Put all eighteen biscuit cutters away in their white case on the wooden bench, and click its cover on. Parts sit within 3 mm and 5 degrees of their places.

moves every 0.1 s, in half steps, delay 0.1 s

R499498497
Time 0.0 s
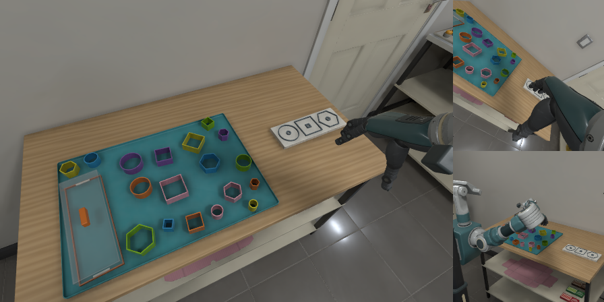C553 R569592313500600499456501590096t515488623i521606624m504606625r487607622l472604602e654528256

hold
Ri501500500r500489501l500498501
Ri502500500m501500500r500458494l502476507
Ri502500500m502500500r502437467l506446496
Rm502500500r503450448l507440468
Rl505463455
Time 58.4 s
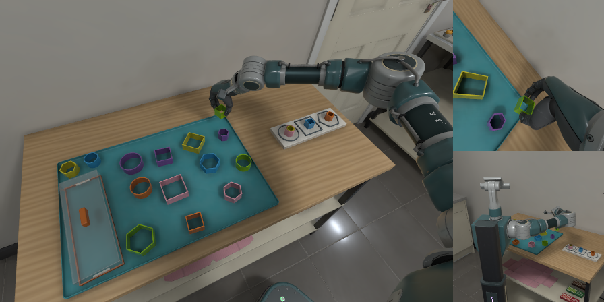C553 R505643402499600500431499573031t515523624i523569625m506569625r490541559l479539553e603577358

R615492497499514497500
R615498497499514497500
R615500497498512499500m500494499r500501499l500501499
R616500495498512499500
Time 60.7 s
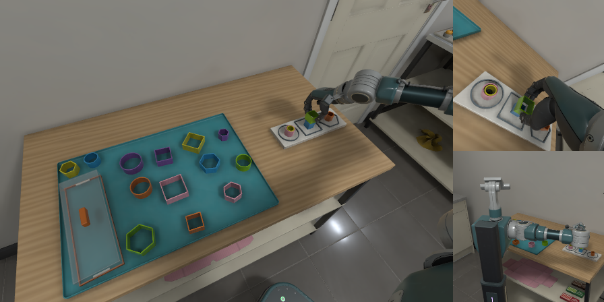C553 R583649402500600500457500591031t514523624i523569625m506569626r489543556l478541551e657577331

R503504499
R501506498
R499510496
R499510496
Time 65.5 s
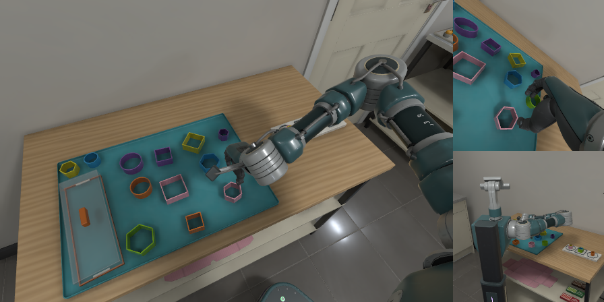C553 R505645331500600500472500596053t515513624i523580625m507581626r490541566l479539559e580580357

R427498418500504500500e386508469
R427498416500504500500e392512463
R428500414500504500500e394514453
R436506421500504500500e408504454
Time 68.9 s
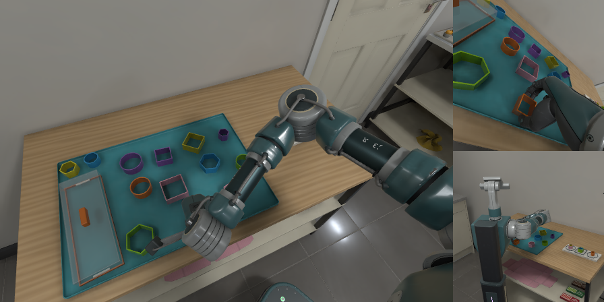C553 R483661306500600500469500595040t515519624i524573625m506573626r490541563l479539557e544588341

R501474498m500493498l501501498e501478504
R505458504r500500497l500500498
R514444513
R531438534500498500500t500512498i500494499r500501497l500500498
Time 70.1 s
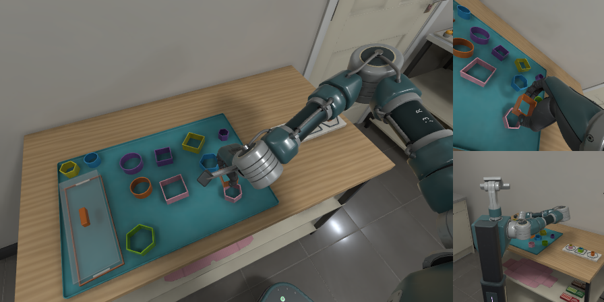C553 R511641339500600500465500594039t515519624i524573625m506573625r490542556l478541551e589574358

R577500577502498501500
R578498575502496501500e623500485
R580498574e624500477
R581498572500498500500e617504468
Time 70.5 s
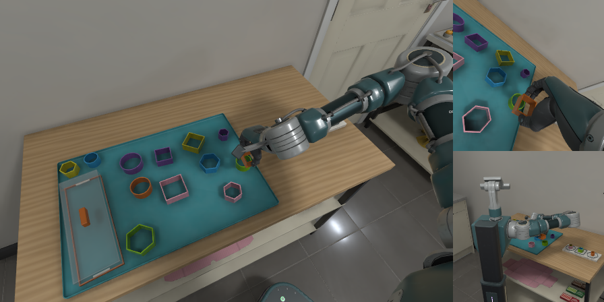C553 R528641356500600500463500593039t515519624i524573625m506573625r490542556l478542551e615574356

R581500572500498500500
R581500572
R584500571500498500500
R584498569500496500500
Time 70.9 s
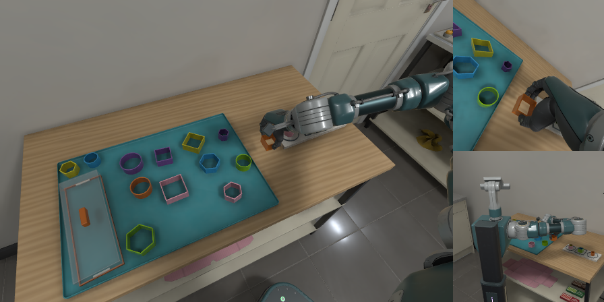C553 R543641370500600500462500592039t515519624i524573625m506573625r490542556l478542551e637576347

R586498570
R587498568502498501500
R587500566502498501500
R585498565502498501500
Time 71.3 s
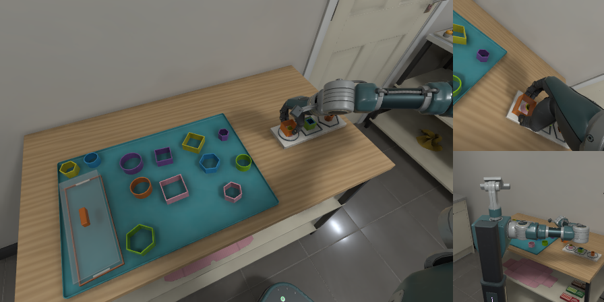C553 R561641385500600500460500592039t515519624i524573625m506573625r490542556l478542551e651578337

R588498564500498500500e540512459
R580504557500498500500
R565514545502498501500
R543522528503498499500
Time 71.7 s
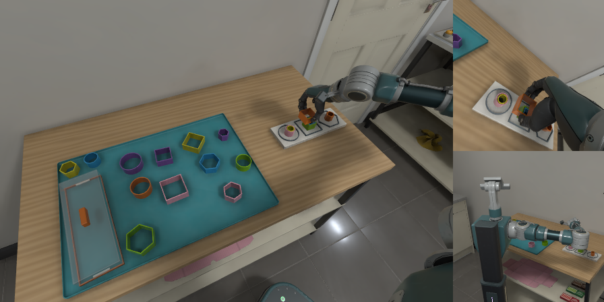C553 R580643400499600500458500591039t515519624i524573625m506573625r490542556l478542551e658580330

R523526514
R509524505
R503518499
R501508498500500500500
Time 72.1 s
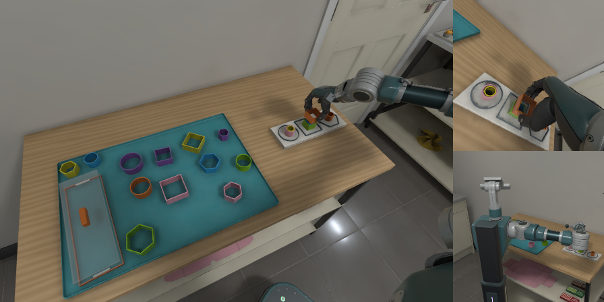C553 R583647402500600500458499591039t515519624i524573625m506573625r490542556l478542551e658580330

hold
hold
R499500496
hold
hold
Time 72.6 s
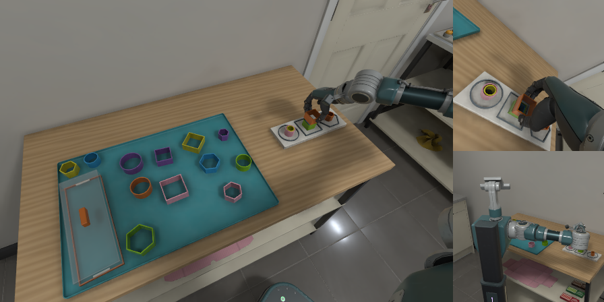C553 R583648402500600500458500591039t515519624i524573625m506573625r490542556l478542551e658580330

hold
hold
Ri499494499m500494499r500501499e501514496
Re501520496
Re501520496
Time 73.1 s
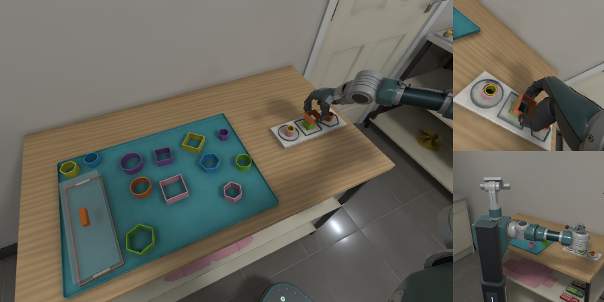C553 R583648402500600500458500591039t515519624i523573625m506573626r490543556l478542551e658582330

Re501518496
Re502524494
hold
R499498497e501514496
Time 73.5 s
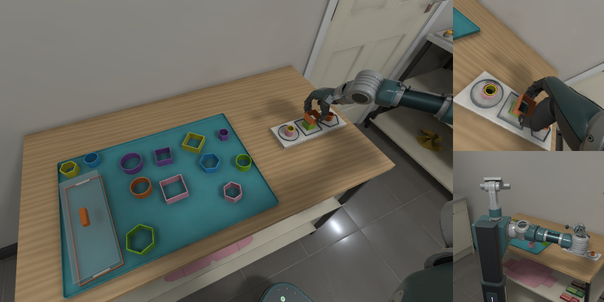C553 R583648402500600500458499591039t515519624i523573625m506573626r490543556l478542551e658586329

hold
hold
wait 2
R499500497
R499504497500502500500e496488507
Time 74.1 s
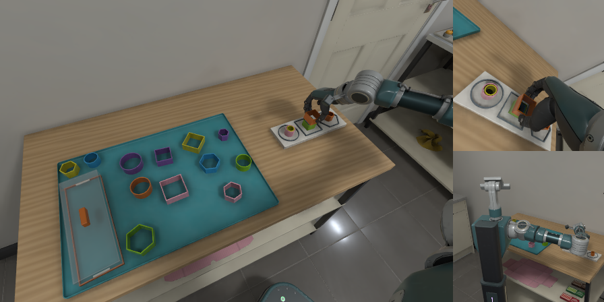C553 R583648402500600500458500591039t515519624i523573625m506573626r490543556l478542551e658587329

R499508497
R499510497
R499508497
R499508497e499488504
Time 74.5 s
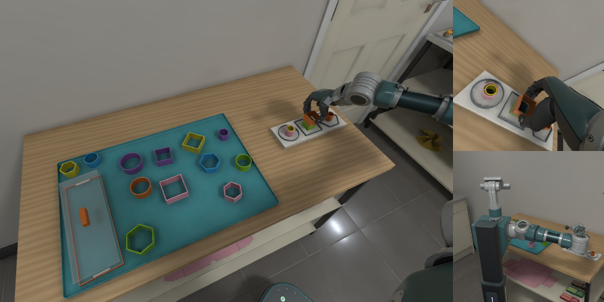C553 R583651402500600500458500591039t515519624i523573625m506573626r490543556l478542551e658585330

R501510498e496486507
R501510498e496492505
R499510497e499496502
R499508497e496494505
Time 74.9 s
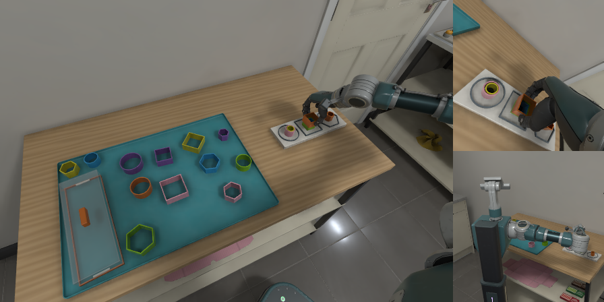C553 R583653402500600500458500591039t515519624i523573625m506573626r490543556l478542551e657583331

R501510498e496494505
R501510498e500500500
R501510496e500502500
R499508497e497500503
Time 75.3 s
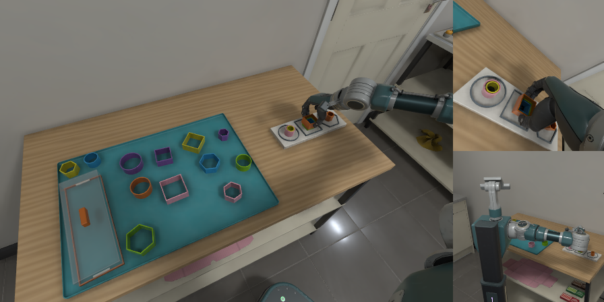C553 R583655402500600500458500591039t515519624i523573625m506573626r490543556l478542551e657583331

R499510497e496494505
R499508497e496492505
hold
hold
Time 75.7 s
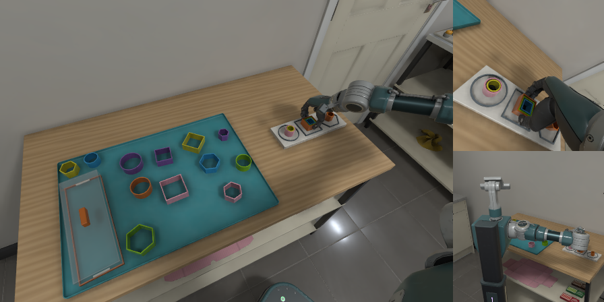C553 R583657402500600500458500591039t515519624i523573625m506573626r490543556l478542551e656582332

hold
Rt500507499i500496499m500496499
R499500497t500501500i500499500m500499500
R499502497t500499500i500501500m500501500
Rt500499500i500502500m500502500
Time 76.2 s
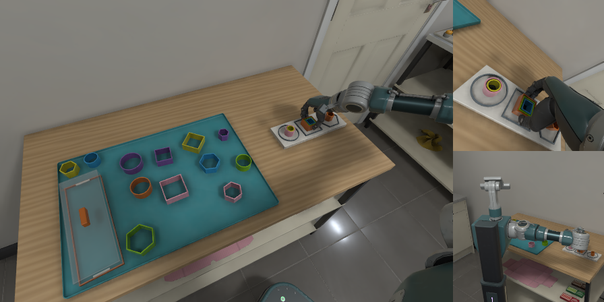C553 R582657402500600500458500591042t515517624i523573625m506573626r490543556l478542551e656582332

R501500496t500499500i500503500m500503500
R501496496t500498500i500503500m500503500
R501482496t500495500i500506500m500507500r500498502l500499502
R497466497t500496500r500499504l501498503
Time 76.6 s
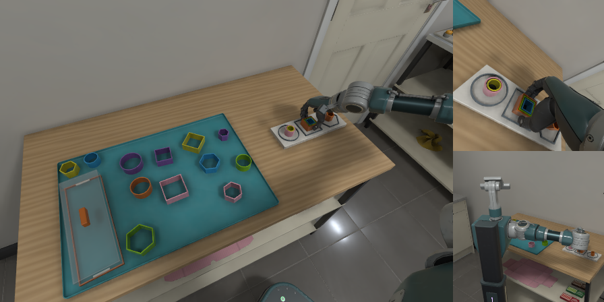C553 R583655402500600500458500591051t515513624i524579625m507580626r490542557l478541552e656582331

R483452494t500498500m500503499r500497505l501498505
R461446491500502500500r500499506
R431454487500504500500
R407470483500506500500r500500504l500500502
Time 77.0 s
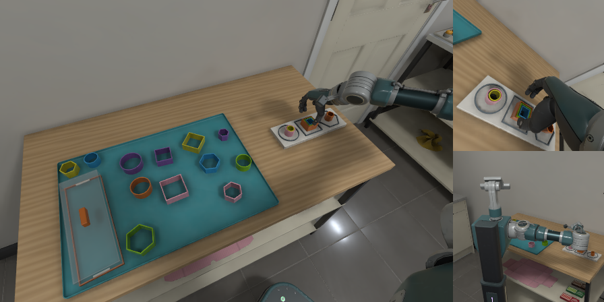C553 R575647401499600500460500592054t515512624i524581625m507581625r490540563l479539556e654581334

R393486480500508500500
R391496479501508498500r500500502l500500502
R391498478500508500500
R393496478500508500500l501500502
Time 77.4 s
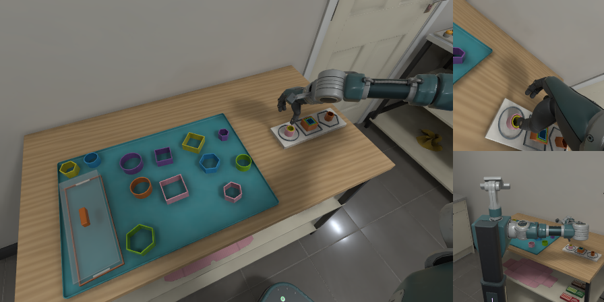C553 R549645396500600500466500594054t515512624i524581625m507581625r490540566l478539559e637575347

R393496480500506500500e402474547
R391498479500506500500e397476541
R393498480502508501500e393480533
R393498478502508501500e390484526
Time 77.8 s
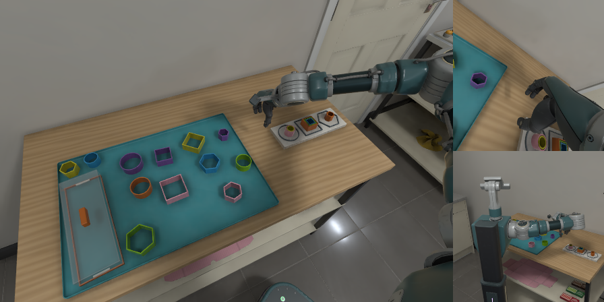C553 R526645393500600500471500596054t515512624i524581625m507581625r490540566l479539560e615570355

R393496478500506500500
R395498479500506500500
R411508482500506500500
R433518486
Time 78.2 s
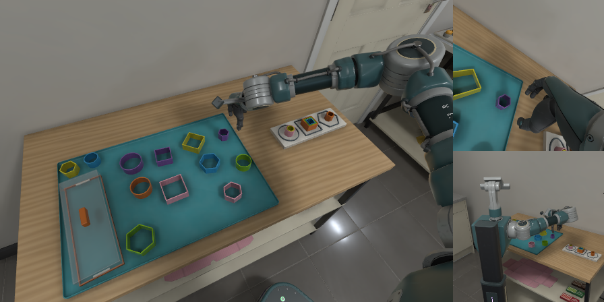C553 R508646389500600500475500597054t515512624i524581625m507581625r490540566l479539560e593569358

R461524491502502501500
R481526494
R495520496
R499512496
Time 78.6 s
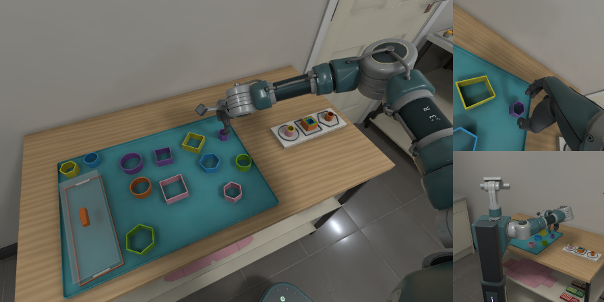C553 R502652388500600500476500597054t515512624i524581625m507581625r490540566l479539560e586572358

R501504498
hold
hold
hold
R501504498t500501500m500499500
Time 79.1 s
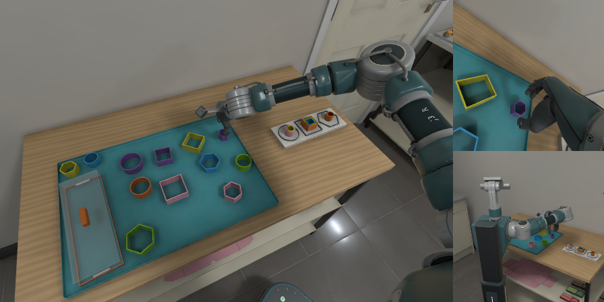C553 R502652388500600500476500597054t515512624i524581625m507581625r490540566l479539560e586572358

R501514498500502500500t500505500i500498500m500498500l500500499
R501530498t500502500l499500500e485510499
R501542498t500502500i500499500l499500500
R499534497t500506500i500497500m500497500r500500499l500500499
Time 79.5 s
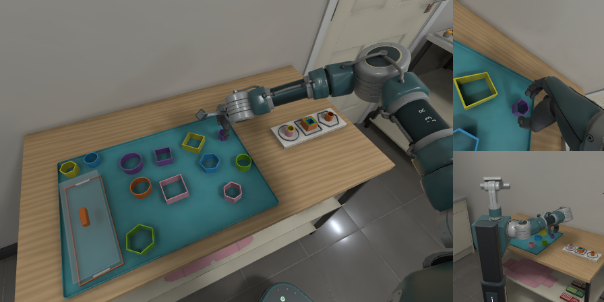C553 R502658389500600500476500597049t515515624i523579625m506579625r490540566l478539560e584574358

R499518497t500501500i500499500m499500500r499500500l501500500
Rt500505500i500497500m500498500r500500499l501500499
R501500496t500498500i500499500m500499500r500500501l500500501
hold
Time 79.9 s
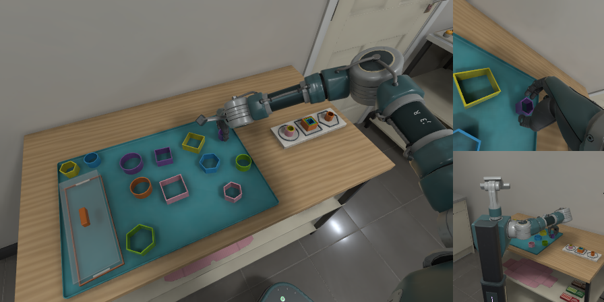C553 R502661388500600500476500597044t515518624i523577625m506577625r490540566l479539559e584576358

hold
R501498498t500503500i500497500m500498500
Rt500505500i500495500m500496500
Ri500495500m500496500
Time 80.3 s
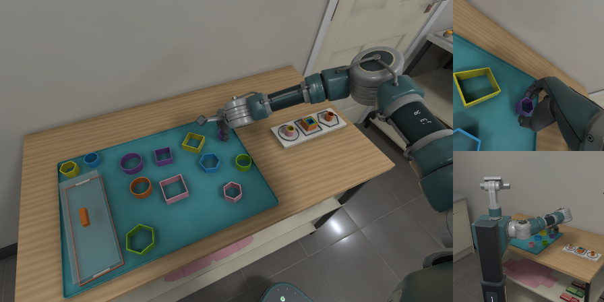C553 R502661388500600500476500597038t515520624i523573625m506574625r490540566l478539560e584576358

Rt500504500i500495500m500496500
Rt500504500i500495500m500496500
Rt500504500i500495500m500496500
Rt500499500i500500499m500496500
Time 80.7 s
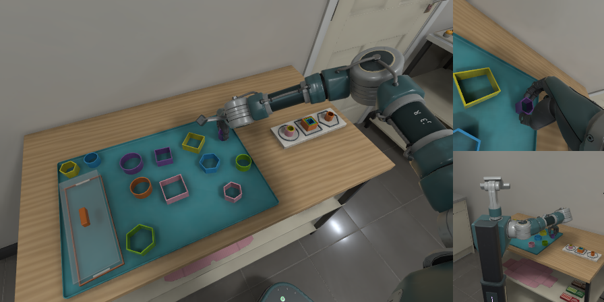C553 R502661389500600500476500597033t515522625i524569626m506570625r490540566l478539560e584576358

Rt500504499i500498499m500499500
Rt501509498i500496499m500499499r500500498l501500498
Rt501514497i499494499m500497498r500500497
R501496498m500495498r500500497l501500497
R501482498r500500497
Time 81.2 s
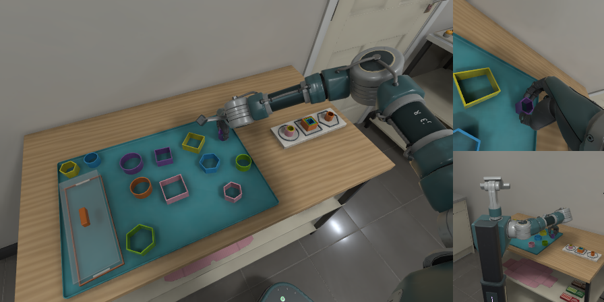C553 R502660389500600500476500597031t515524624i524569625m506570625r490540564l479539558e584576358

R503464497t501511498i499493499r500500497l501500497
R515448499500498500500r500500497
R535438503r500500497l500500498
R562438511500496500500r500500497l500500498e576474501
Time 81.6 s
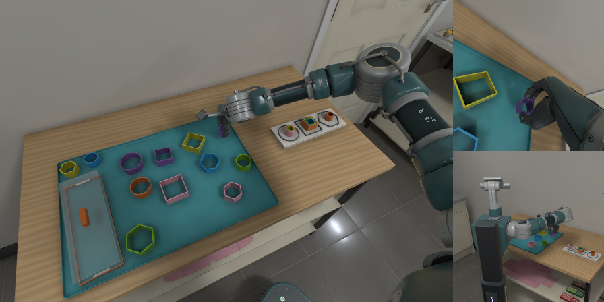C553 R505651389500600500476500597031t515523624i523569626m506570625r490540560l479539555e590572358

R585444517500496500500e594476496
R601460520500494500500r500501498l500501498e607488490
R605474521498494499500
R609488522498494499500
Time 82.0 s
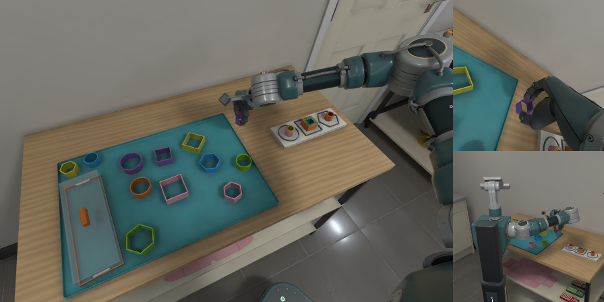C553 R525642394500600500472500596031t515523624i523569626m506570625r490541558l479540552e612569356

R609494522500494500500r499501499l500501499
R609500521500494500500
R609500521500494500500
R609498521500494500500r500501499l500501499
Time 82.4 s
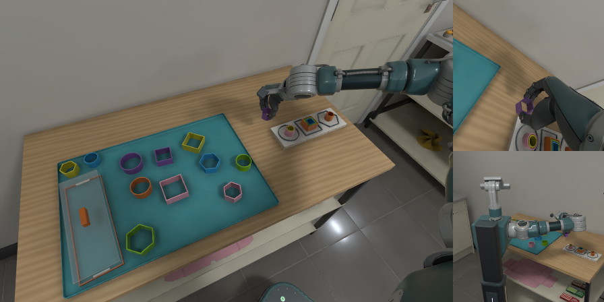C553 R545641399500600500468500595031t515523624i523569626m506570625r490541557l478541551e634574349

R609498521500494500500
R609500522500494500500
R610500523501494498500
R610500523501494498500e559530444
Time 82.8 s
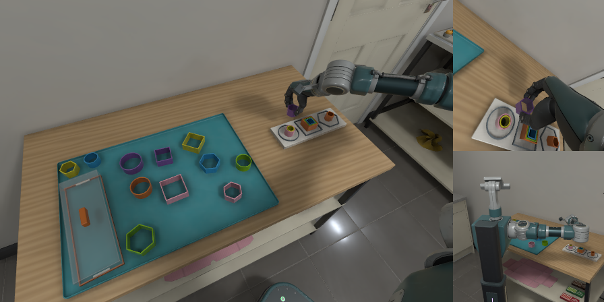C553 R571641405500600500463500593031t515523624i523569626m506570625r490542556l478542551e650579337

R609500521500494500500e552534446
R609500521500494500500e545530448
R607500520e537522454
R589508518500496500500
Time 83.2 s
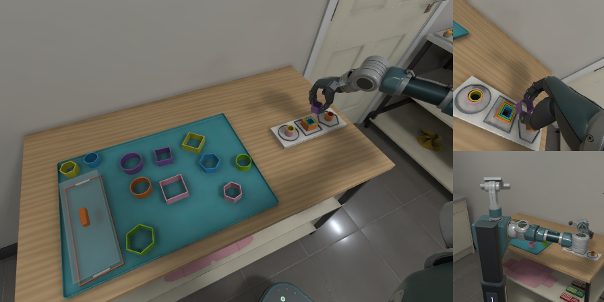C553 R595641410500600500460500592031t515523624i523569626m506570625r490542556l478542551e660585326

R566518512500496500500
R540524507
R518526502
R506522500
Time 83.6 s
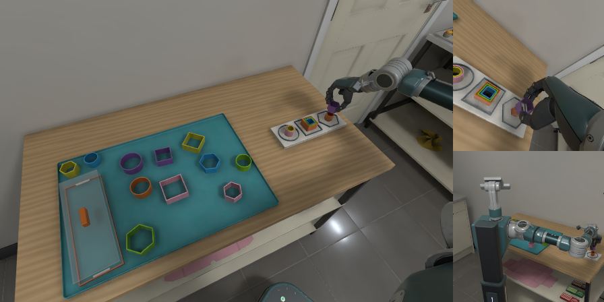C553 R605646412500600500458500591031t515523624i523569626m506570625r490542556l478542551e663586323

R501514498
R499506497
hold
hold
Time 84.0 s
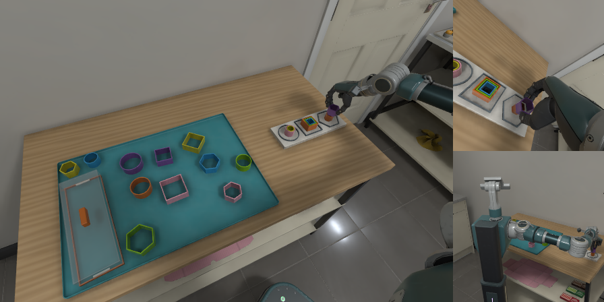C553 R605648412500600500458500591031t515523624i523569626m506570625r490542556l478542551e663586323

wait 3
R497500497500504500500
R496504499500506500500
R499508497
R501508498
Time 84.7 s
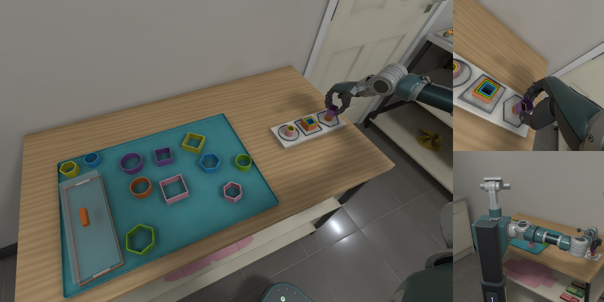C553 R604650412500600500461500592031t515523624i523569626m506570625r490542556l478542551e662586324

R501508498
R499510497
R499510497
R499510496
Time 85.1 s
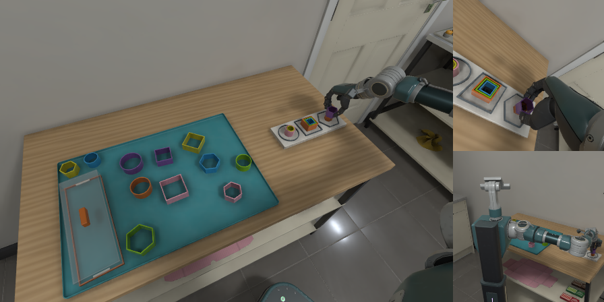C553 R604652412500600500460500592031t515523624i523569626m506570625r490542556l478542551e662586324

R499510496
R499510497
R501508498
R499508497
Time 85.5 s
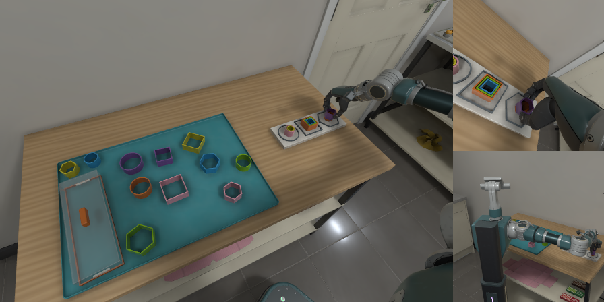C553 R604654412500600500461500592031t515523624i523569626m506570625r490542556l478542551e662585325

R499510496
R499510497
R499510497e497506503
R499506497
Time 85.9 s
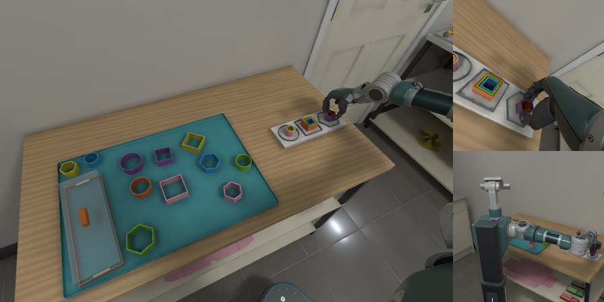C553 R604657412500600500461500592031t515523624i523569626m506570625r490542556l478542551e661586325

hold
hold
R499500497t501509498i500495499m500497499r500501500
Rt500503500i500498500m500499500
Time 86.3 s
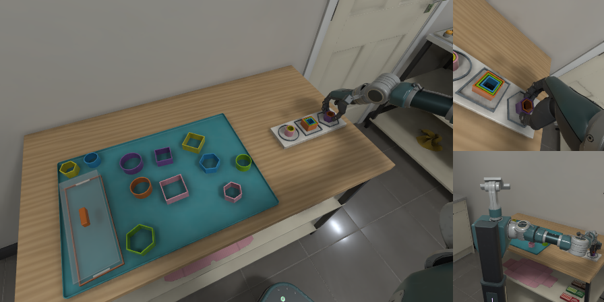C553 R605657412500600500461500592031t515523624i523569626m506570625r490542556l478542551e661586325

R499502497t500499500i500501500m500501500r500499500
Rt500499500m500501500r500499500
Rt500499500i500502500m500502500
R499496497t500498500i500503500m500503500
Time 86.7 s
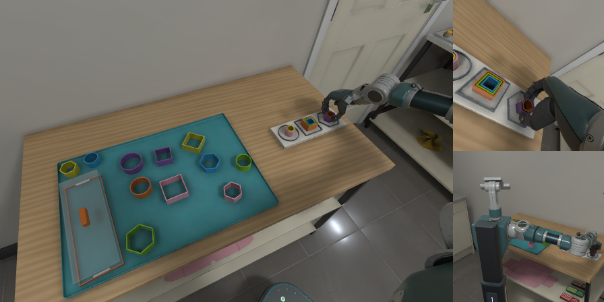C553 R605657412500600500461500592035t515521624i524571626m506572625r490542556l478542551e661586325

R499484497t500495500i500507500m500506500r500500501l500499501
R499472496t500491500i500510500m500509500r500498503
R499456496r500499506l500499504
R499444496r500499504l501497505
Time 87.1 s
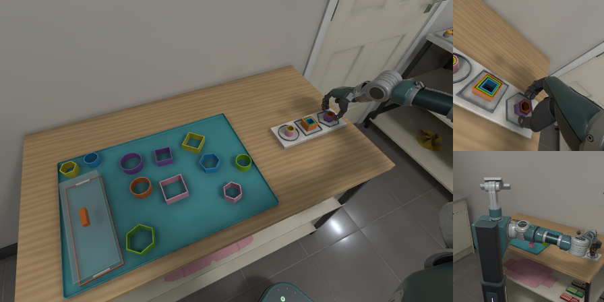C553 R604652412500600500461500592052t515514625i524580626m506580625r490540559l478541552e662586324

R501440498r500500503l501499506
R501442498r500500502
R499454497r500500502l500501503e501504498
R499468497r500500502l500500502e497508501
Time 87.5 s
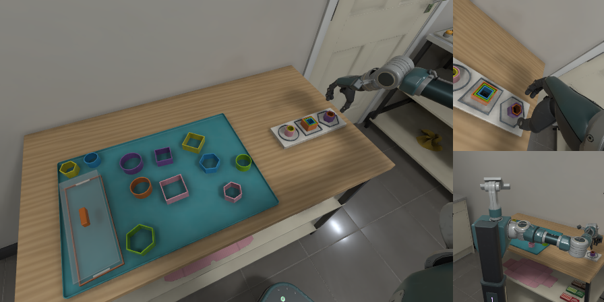C553 R605641412500600500461500592054t515512624i524581626m506581625r490540563l478540558e663586323

R499482497r500500502
Rr500500502
Rr500500502
hold
hold
